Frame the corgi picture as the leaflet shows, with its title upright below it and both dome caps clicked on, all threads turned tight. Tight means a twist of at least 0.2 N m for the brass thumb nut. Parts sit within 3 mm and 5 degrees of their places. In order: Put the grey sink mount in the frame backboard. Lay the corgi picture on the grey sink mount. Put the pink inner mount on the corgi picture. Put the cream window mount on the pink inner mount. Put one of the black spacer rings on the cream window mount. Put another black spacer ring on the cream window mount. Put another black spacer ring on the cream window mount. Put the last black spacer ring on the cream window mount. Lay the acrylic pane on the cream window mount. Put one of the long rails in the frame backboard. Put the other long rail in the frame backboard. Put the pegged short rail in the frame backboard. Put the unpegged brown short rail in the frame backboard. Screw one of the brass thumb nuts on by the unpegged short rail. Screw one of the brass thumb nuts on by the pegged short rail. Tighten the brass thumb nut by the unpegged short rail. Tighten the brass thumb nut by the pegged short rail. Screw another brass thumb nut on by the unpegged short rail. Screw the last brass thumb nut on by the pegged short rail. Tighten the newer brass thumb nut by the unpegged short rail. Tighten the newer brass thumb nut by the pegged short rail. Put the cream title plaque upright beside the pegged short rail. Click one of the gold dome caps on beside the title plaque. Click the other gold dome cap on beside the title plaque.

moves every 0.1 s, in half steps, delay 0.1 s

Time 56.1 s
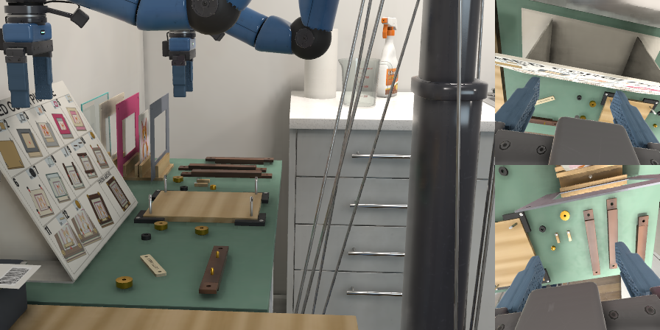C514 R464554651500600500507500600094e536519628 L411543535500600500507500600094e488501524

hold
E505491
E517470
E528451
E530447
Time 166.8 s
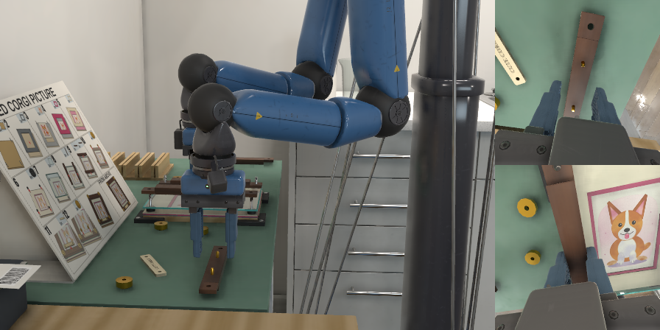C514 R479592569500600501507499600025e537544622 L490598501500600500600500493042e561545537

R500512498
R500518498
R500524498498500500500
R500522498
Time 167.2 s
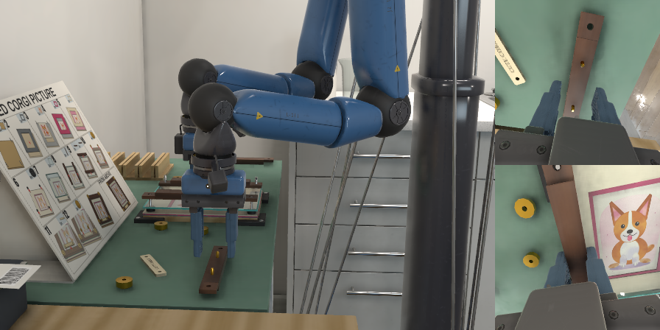C514 R479595569500600501507499600025e537544622 L490598501500600500600500493042e561545537

R498518498
R498510498
R500502498
hold
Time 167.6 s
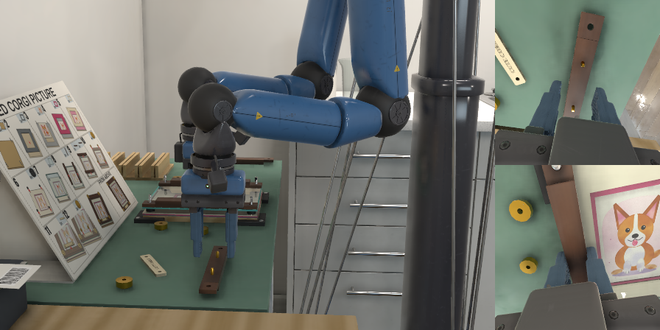C514 R479598568500600500507500600025e537544623 L490598501500600500600500493042e561545537

hold
R500500500500500500511 L500514498
L500530498
L500532500
L500528500
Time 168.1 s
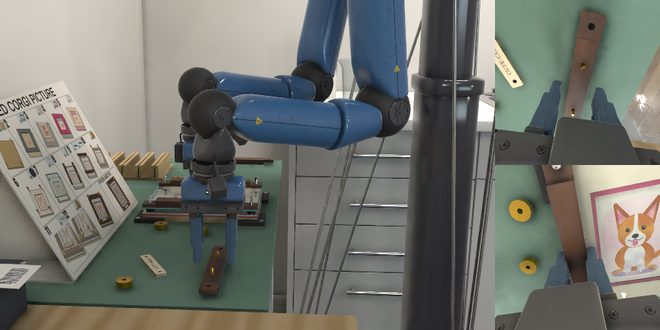C514 R479598568500600500507500600025e538544623 L490602500500600500600500493042e561545537

L502518500
hold
hold
L500498500500500500474
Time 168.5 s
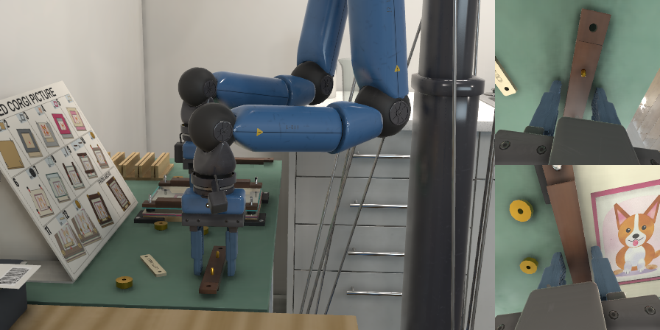C514 R479598568500600500507500600036e538544623 L490606500500600500600500493042e561545537

hold
hold
hold
hold
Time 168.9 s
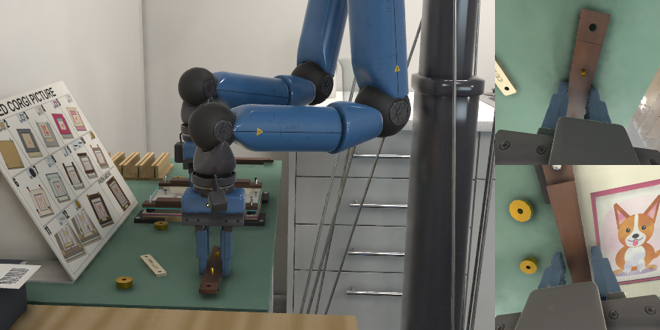C514 R479598568500600500507500600036e538544623 L490606500500600500600500493025e561545537

hold
R500496500 L500496500
R500480500 L500480500
R500462502500500500506 L500462504
R501440512 L503440514
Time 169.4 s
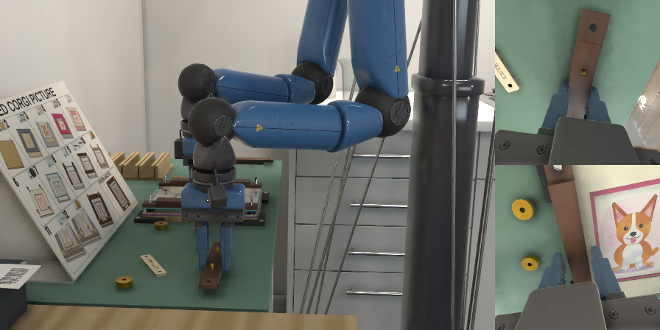C514 R479595568500600500507500600036e537544623 L490603500500600500600500493025e561545537

R504428528 L506426532
R510450561 L512444563
R512480591 L518472591
R515498605 L521490605
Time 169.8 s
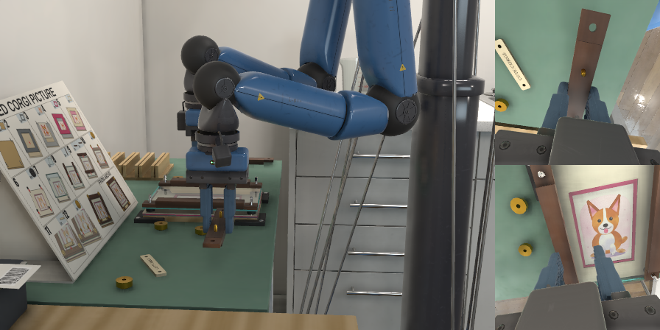C514 R480584578500600500507500600042e539545626 L491590510500600499600500493025e565545537

R515504607 L521496607
R515508607 L519496607
R515508605 L519496605
R515508605 L519498605
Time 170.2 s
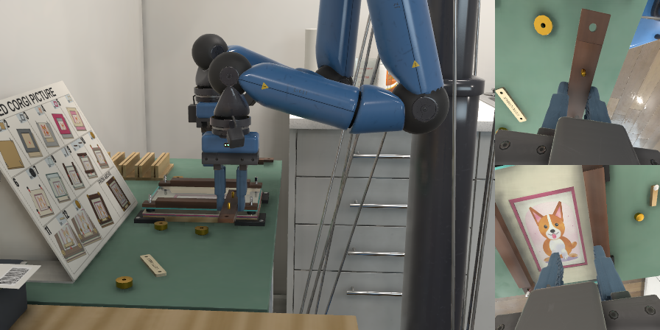C514 R483584602500600499507501600042e551547636 L496589534500600499600500493025e574542530

R515508605 L519498607
R515508607 L519498609
R515508607 L519498607
R515508607 L519496607
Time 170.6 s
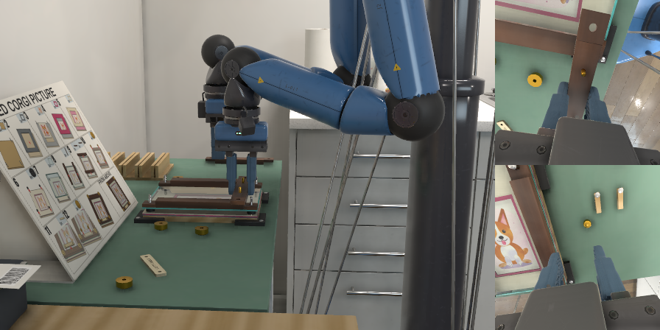C514 R487586625500600499507501600042e562546640 L500588557500600499600500493025e570543518

R515508607 L519496607
R515508607 L519498603
R515508607 L516500593
R515508607 L512510563
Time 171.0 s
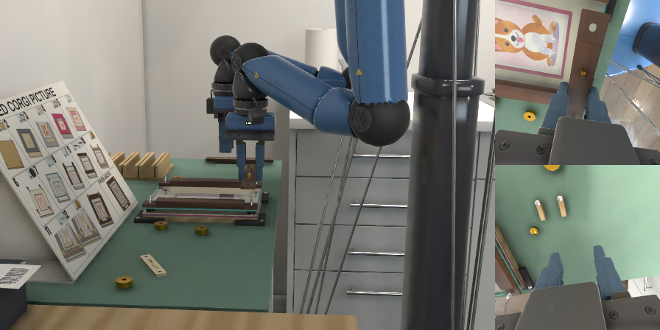C514 R490587648500600499507501600042e567546636 L504587580500600499600500493025e556545520

R515508607 L506520534
R515506605 L503516514
R515506605 L500506504
R515508605
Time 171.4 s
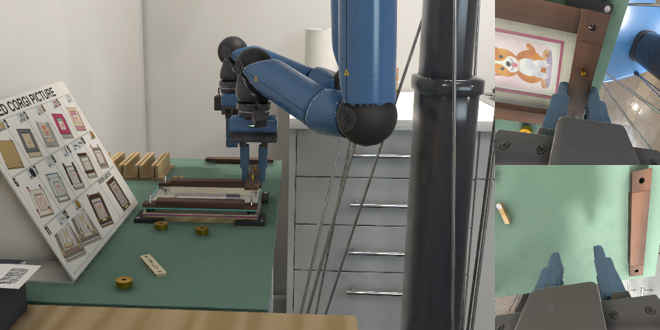C514 R493589671500600499507501600042e563546633 L506590587500600500600500493025e552546523

R515510601
R511522581
R508534558
R504538530
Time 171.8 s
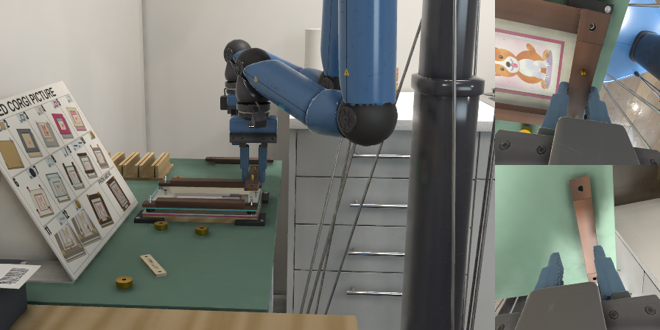C514 R496592691500600499507501600042e555547637 L506590587500600500600500493025e552546523

R503534512
R502520502
R500506500
hold
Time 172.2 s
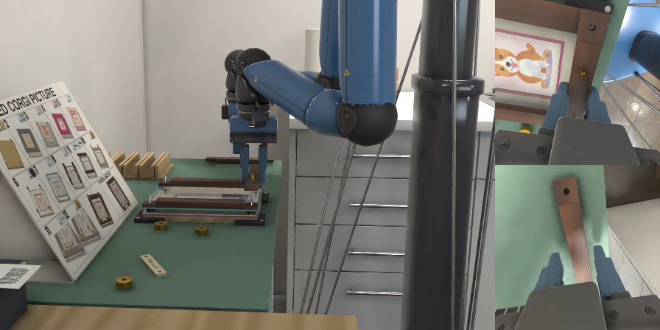C514 R496598693500600500507500600042e554547638 L506590587500600500600500493025e552546523

hold
L500510502
L500522502
L502524500
L502522500
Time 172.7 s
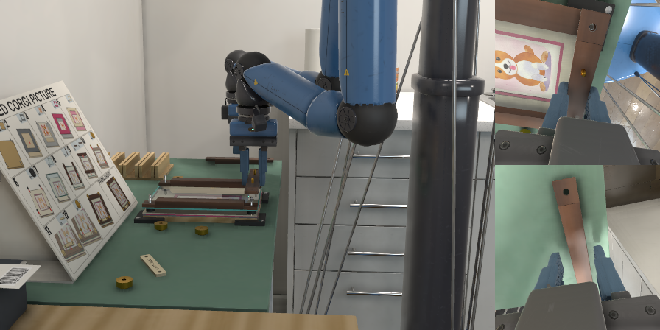C514 R496598693500600500507500600042e554547638 L506593587501600500600499493025e552546523

L502520500
L502520500
hold
hold
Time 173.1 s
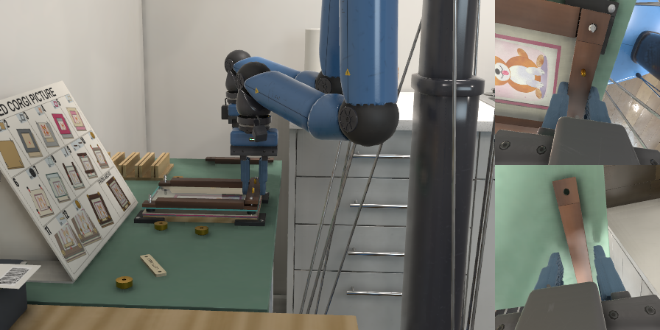C514 R496598693500600500507500600042e554547638 L506598587500600500600500493025e552546522

L502500500
hold
R500502500 L502500500500500500511
R500514502
R500528502
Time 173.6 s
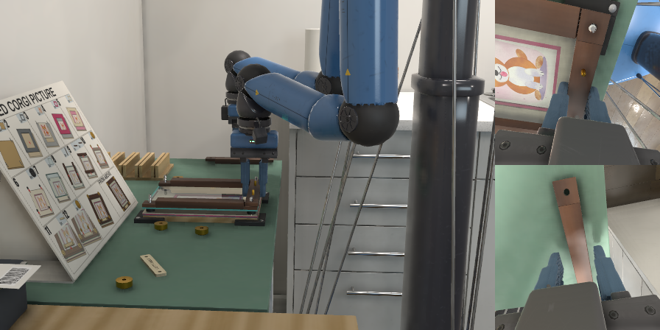C514 R496599693500600500507500600042e554547638 L506598587500600500600500493025e553546522

R500532502
R502528500
R502516500
hold
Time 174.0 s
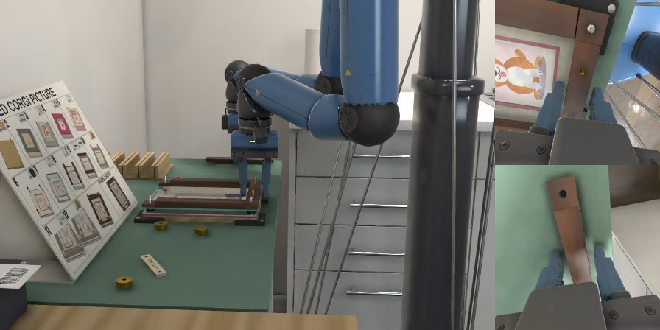C514 R496605694500600500507500600042e554547638 L506598587500600500600500493036e553546522

hold
R500498500498500500474
hold
R500500500
hold
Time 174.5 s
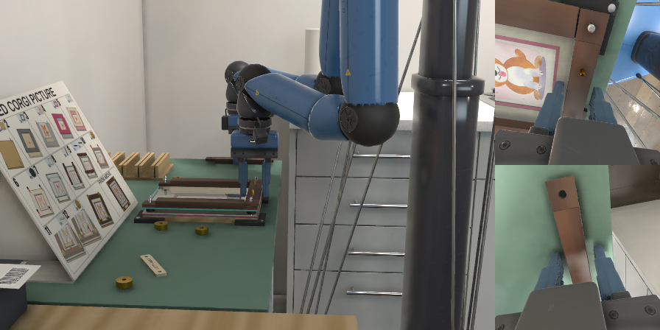C514 R496605694500600499507501600038e554547638 L506598587500600500600500493036e553546522

hold
hold
R500498500 L500496500
R500482498 L500482500
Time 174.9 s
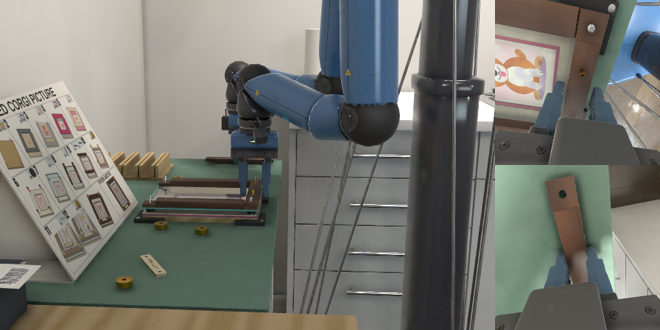C514 R496605694500600499507501600025e554547638 L506598587500600500600500493036e553546522

R497466492502498500500 L498464498500500500506
R488460471500486500500 L493440490500496502500
R478462445500476500500 L489428479500490502500
R471470430500470500500 L477452453500480500500
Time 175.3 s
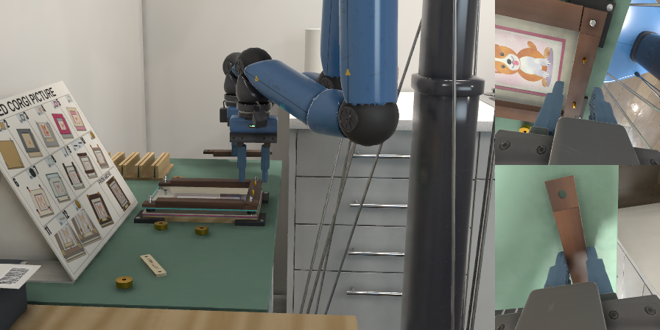C514 R494598689500600500500500600025e554547637 L505588586499600500600501495040e552546523

R469482422498466500500 L465484430500468498500
R468488418498464500500 L463502420500464500500
R468488418500464500500 L461508420498464500500
R466488418498464500500 L461510420498464500500
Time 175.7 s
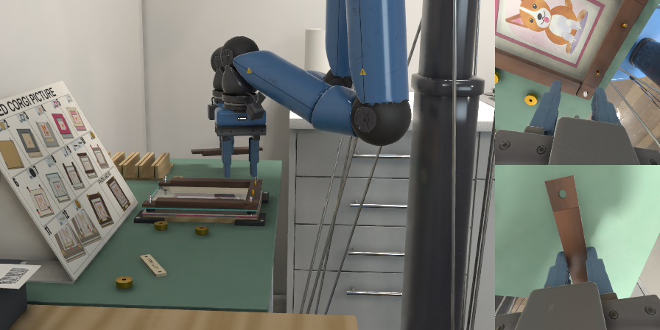C514 R488594672501600500474500597025e558547636 L498584571500600501598500519042e557546521

R466488418498464500500 L461512420498464500500
R466488418498464502500 L461512420498464500500
R466488418498464502500 L461512420498464502500
R466488418498464500500 L461510420498462502500
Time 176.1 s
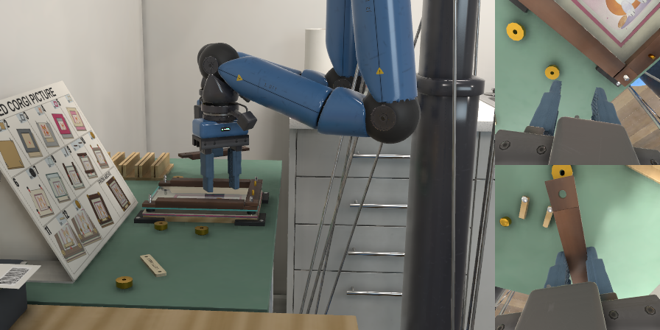C514 R480592654500600500449500586025e558547637 L489587553500600501589500545042e561545524

R466488418498464500500 L460510418498462500500
R466488418498464500500 L459512421500464500500
R466488418498464500500 L459512421500464500500
R466488418500464500500 L461510420498464500500
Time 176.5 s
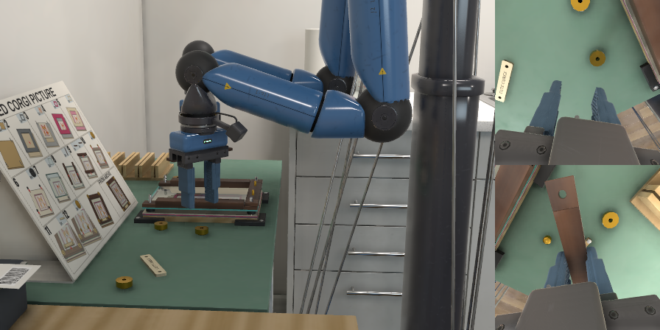C514 R473589635500600500427500568025e552547638 L480589536500600501574499568042e559546529

R466488418500464500500 L459510421498464502500
R466488418498464500500 L458510419498464502500
R466488418498466500500 L460512418498464500500
R466486418498466500500 L461512420498464500500
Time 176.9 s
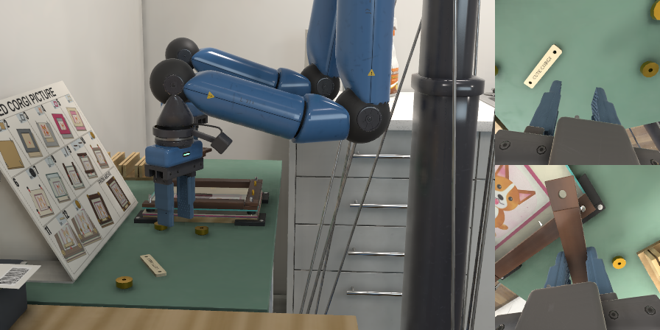C514 R466587617500600500411500546025e543546636 L471591518500600501552500585042e551547531

R466486418498464500500 L459510421498464500500
R467488420500464500500 L459510421498464500500
R469490424500466500500 L461510420498464500500
R476504435498472500500 L463510424498466500500
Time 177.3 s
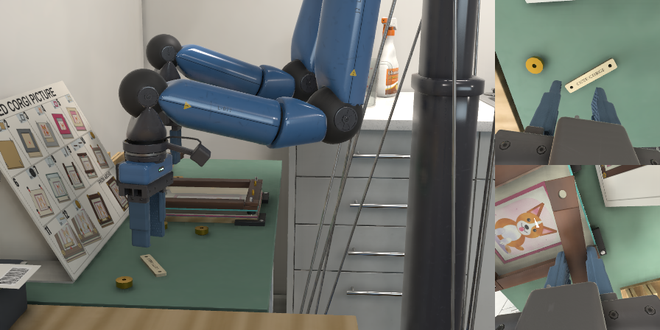C514 R459584599501600501402500520025e532543629 L462594500500600500527500596042e539546528

R483520453498480500500 L467510434500470500500
R490530475498488500500 L479516455500478500500
R495530490 L489522479498488500500
R500518500 L495514492
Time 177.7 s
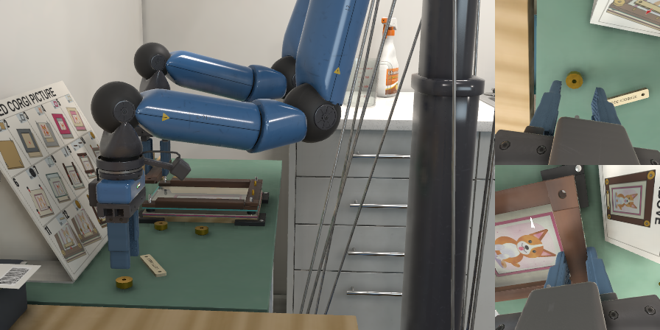C514 R455589590501600500400501507025e526541625 L456597488500600500507500600042e529544522

R502504502500500502500
hold
L502500502
hold
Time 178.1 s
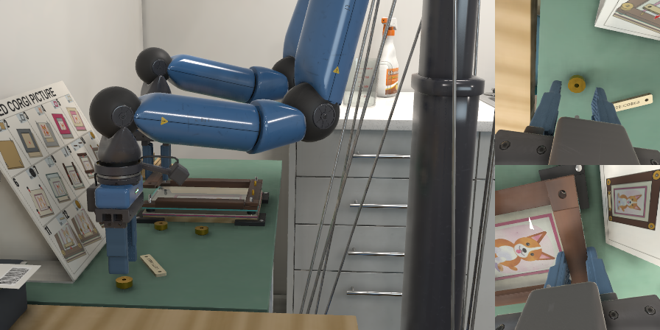C514 R455590590500600500400500507025e527541625 L456598488500600500507500600042e528544522

hold
R500506498
R500512498
R500514498
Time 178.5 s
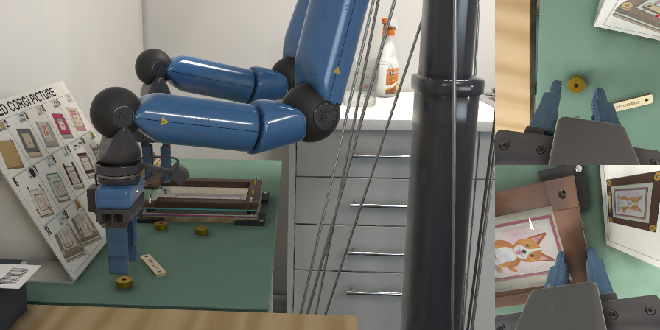C514 R455591590500600500400500507025e527541625 L456598488500600500507500600042e528544522

R500512498
R500506500
hold
hold
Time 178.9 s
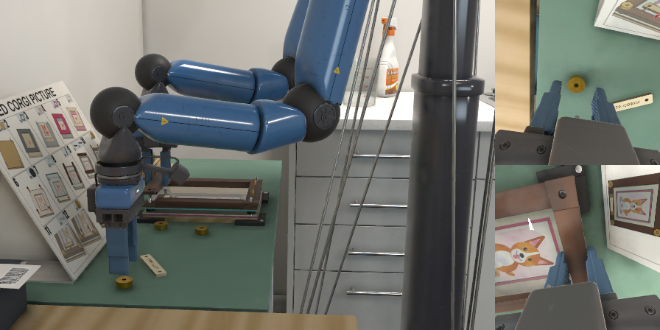C514 R455594590500600500400500507025e527541625 L456598488500600500507500600042e528544522

hold
R502508500
R502516500500502498500
R500520500
R498520500500500500500
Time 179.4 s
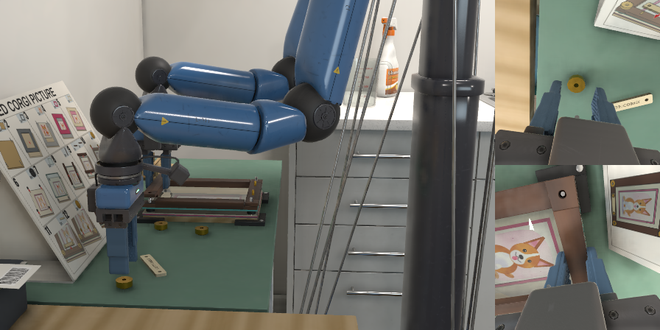C514 R455595590501600500400501507025e527541625 L456598488500600500507500600042e528544522

hold
R500506500
hold
hold
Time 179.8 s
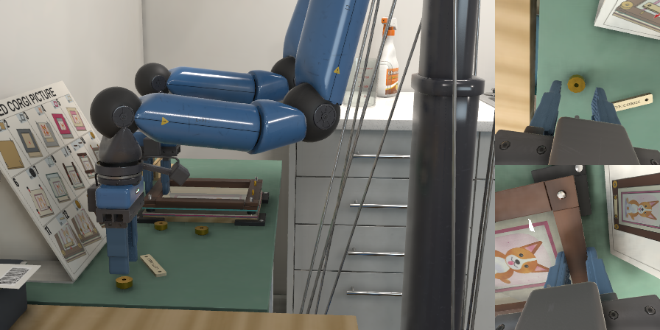C514 R455598590501600499400501507025e527541625 L456598488500600500507500600042e528544522

R500500502502500500511 L500516498
L498530496
L498532498
L500528500
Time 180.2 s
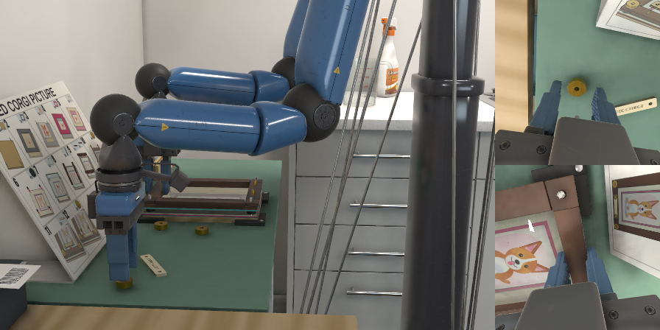C514 R455598590501600499400501507025e527542625 L456602487500600500507500600042e528544522

L502516500
L500504500
hold
L500500500502500502471
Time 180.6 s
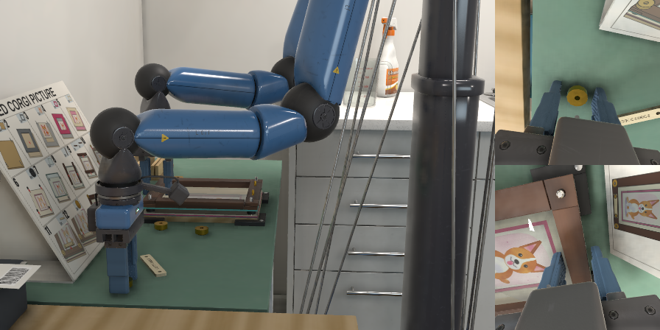C514 R455598590501600500400501507036e527541625 L456606487500600500507500600042e528544522

hold
L502498500500500500500
hold
L500500502
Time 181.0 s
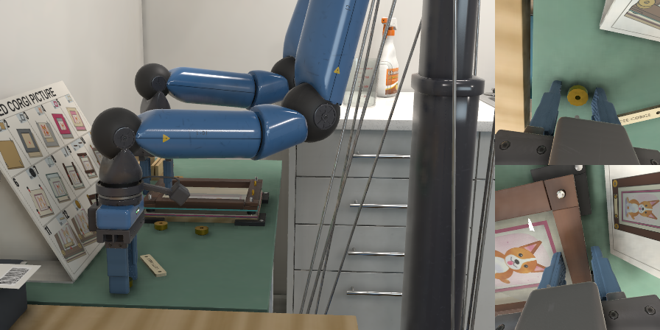C514 R455598590501600500400501507036e527541625 L456605487500600500507500600036e528544521

hold
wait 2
R500498500 L500498500
R500484500 L500482502
R500466500 L500462506500496500500
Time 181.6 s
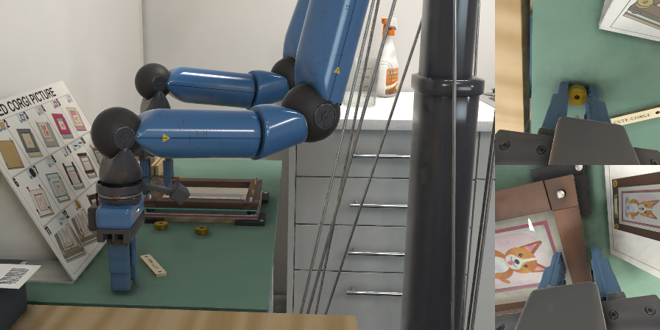C514 R455598590501600500400501507036e527541625 L456605487500600500507500600025e528544522

R500444506500498500500 L500456524500484500500
R503434520500494500506 L499462542500472500500
R505456552500486500500 L499474552500466500500
R507488580500478500500 L498484556500462500500
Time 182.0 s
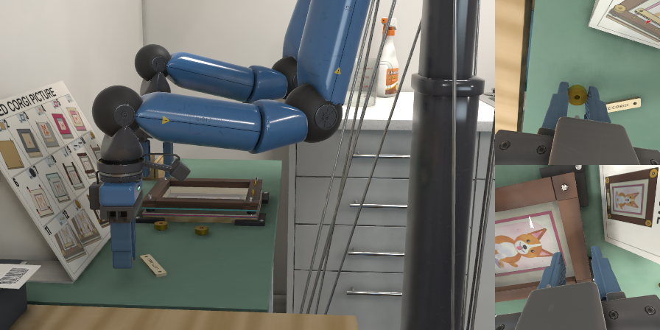C514 R455587592500600500400500505036e527541625 L456597492500600500495500600025e530545523

R508510594500474500500 L498488558500462500500
R508518596500474500500 L498488558500462500500
R510522596502474500500 L500488556502462500500
R510522594502474500500 L500488554502462500500
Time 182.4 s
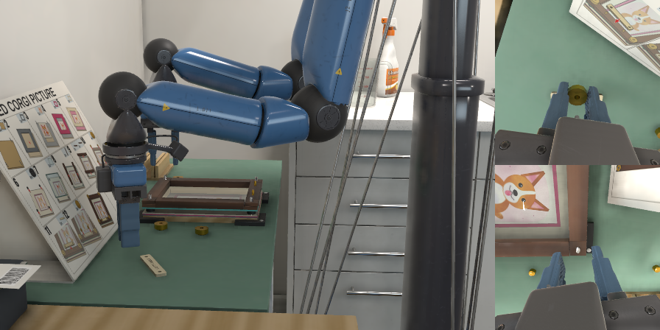C514 R457587611500600499401500487042e533544632 L455594505500600499466501594025e532545526

R508522594502472500500 L500488556500462500500
R508522592500474500500 L498488556500462500500
R510522586500476500500 L498488556502462500500
R507522576502478500500 L500488556502462500500
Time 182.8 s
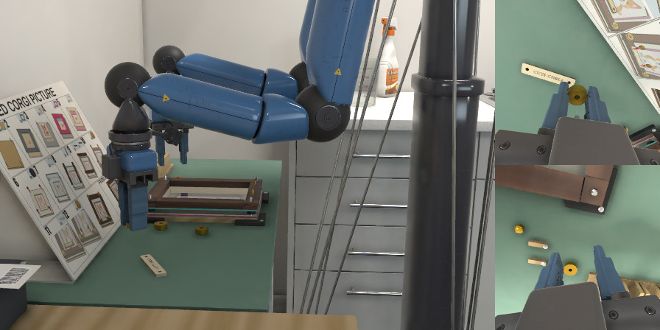C514 R459592632500600499406500467042e538545637 L455592518500600499440500580025e533546529

R503524550502486500500 L500488556500462500500
R503524522502494500500 L498488556500462500500
R500516506 L498488556500462502500
L500488556502462502500
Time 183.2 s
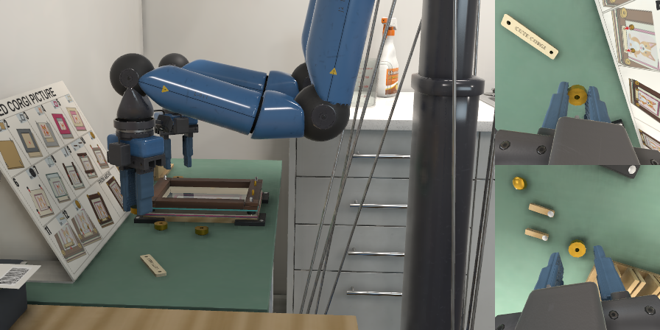C514 R460598643501600500410501456042e539545639 L455589531500600499420500559025e533546530

R500498500 L500488556502462500500
L498488558500462500500
L498488558500462500500
L500488556502462500500
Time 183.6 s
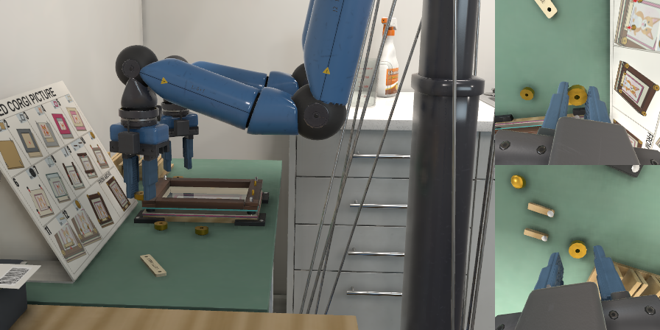C514 R460598644501600501410501456042e539545639 L454586543499600499406500533025e532545532

L500488556502462500500
L498488556500462500500
L498488556500462500500
L500488556500462500500
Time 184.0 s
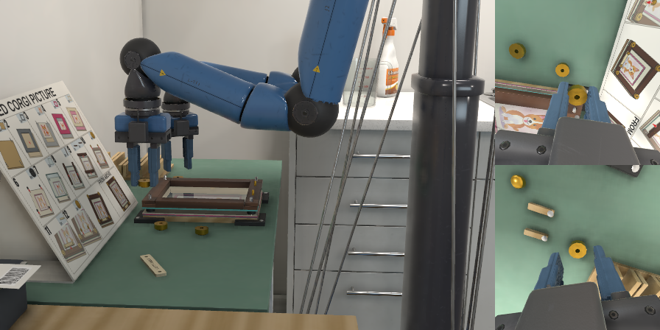C514 R460598644501600501410501456042e539545639 L454584556500600499400500504025e529545535

L500488554500464500500
L499492548502468500500
L498506534502478500500
L499518518500488500500
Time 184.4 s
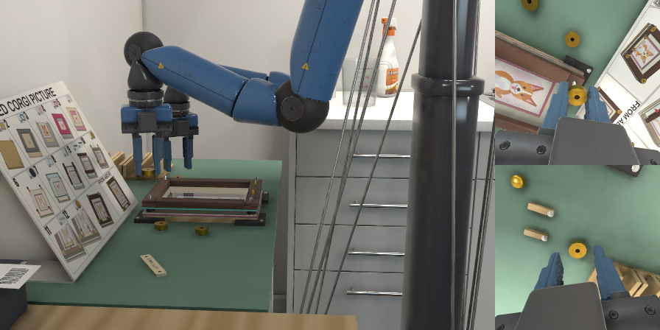C514 R460598644501600501410501456042e539545639 L454582568500600499403500477025e525544539

L500514506500494500500
hold
hold
hold
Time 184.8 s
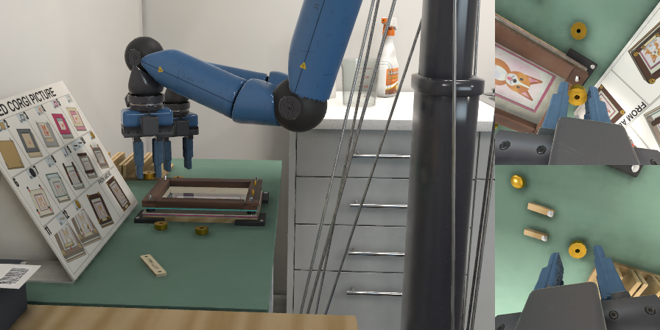C514 R460598644501600501410501456042e539545639 L454584570500600499404500471025e525543540

R500514500498500500500
R500530500
R502534500
R502528500
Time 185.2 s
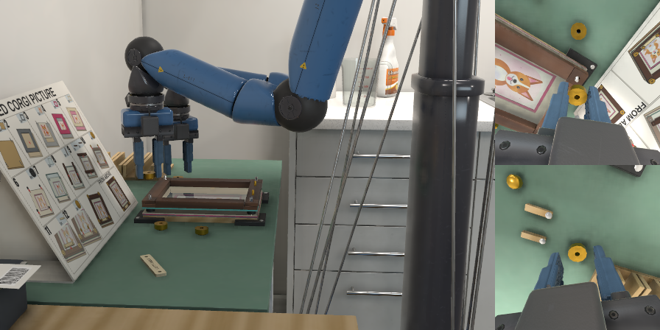C514 R460602644501600500410500456042e539545639 L454584570500600499404500471025e525544540

R502516500
hold
hold
R500498500500500500471
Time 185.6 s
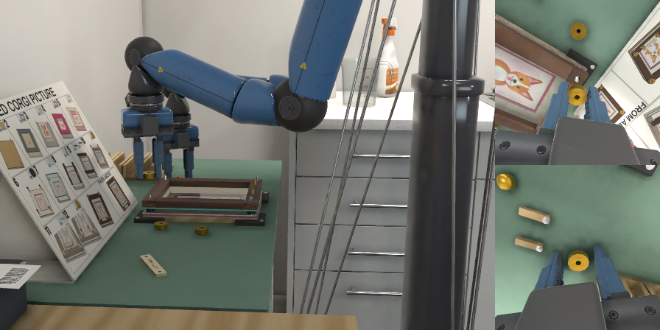C514 R460606644501600500410500456042e540545639 L454584570500600499404500471025e525544540

hold
hold
R500500500
hold
hold
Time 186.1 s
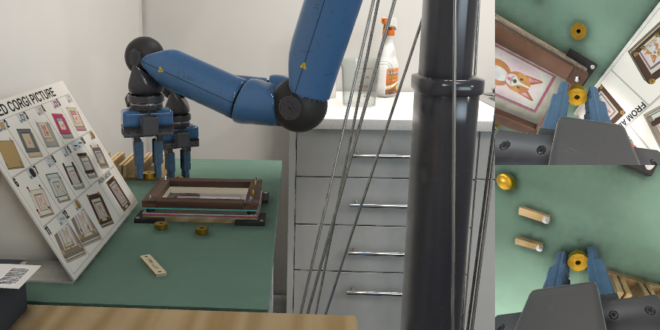C514 R460605644501600500410500456025e540545639 L454584570500600499404500471025e525544540

R500498500
R502482498
R506464494500496500500
R527454480500486500500
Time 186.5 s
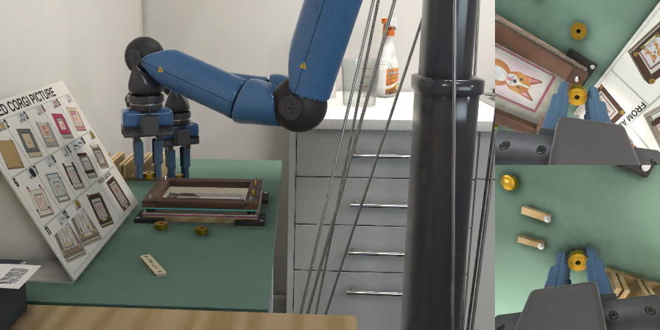C514 R460603643501600500410500456024e540545639 L454584570500600499404500471025e525544540

R548452463500476500500
R563460452500470500500 L502498500
R570470445500466500500
R572476443498462500500
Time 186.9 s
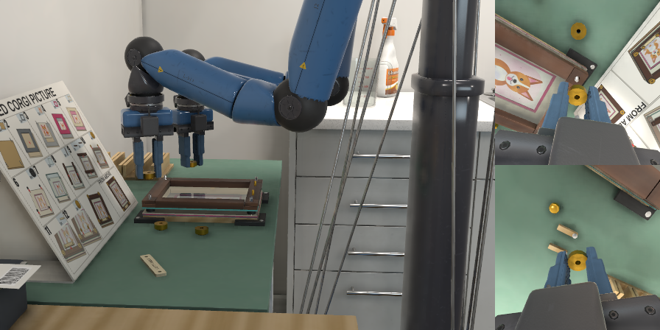C514 R471593635500600500420500440024e548546638 L454584570500600499404500471025e525544540

R572476443498462498500
R572476443500464498500
R572476443500464498500
R572474443498462498500
